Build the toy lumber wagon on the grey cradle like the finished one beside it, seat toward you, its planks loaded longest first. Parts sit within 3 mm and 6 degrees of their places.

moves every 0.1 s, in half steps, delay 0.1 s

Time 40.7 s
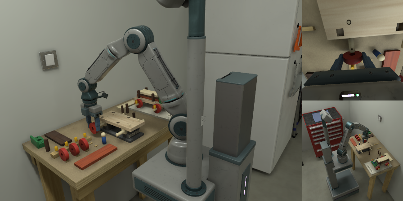C521 R421632513500600500576500435056e486523482

R506500508
R508500509
R508500509
R509500508
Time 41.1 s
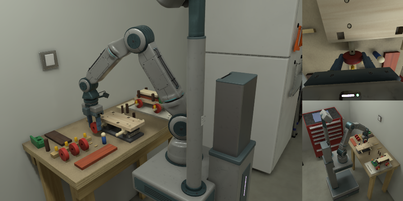C521 R423633515500600500576500435056e487523483

R508498509
R508498509
R508500509
R508500509
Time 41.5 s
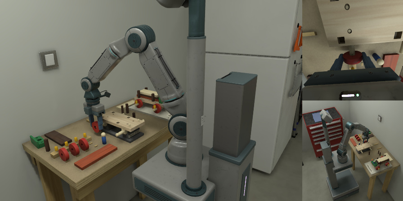C521 R424632517500600500576500435056e488523483

R508500509
R508500509
R508500509
R508500509
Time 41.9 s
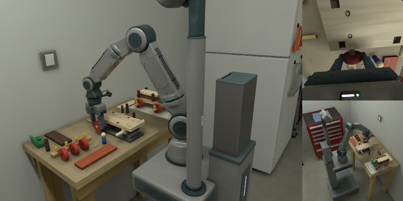C521 R426632519500600500576500435056e489523484

R508500509
R508500509
R508500509
R508500507
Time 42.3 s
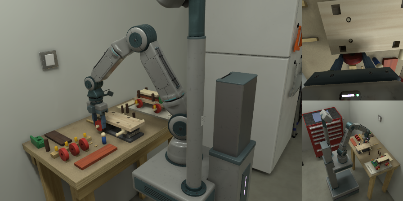C521 R427633521500600500576500435056e489523484

R508500507
R508498509
R506498508
hold
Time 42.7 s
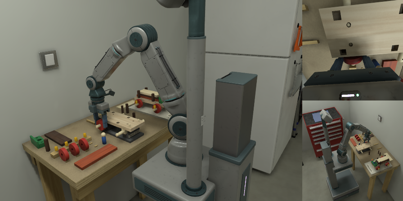C521 R429632522500600500576500435056e490522485

hold
R500500500
hold
R500500500500502500516
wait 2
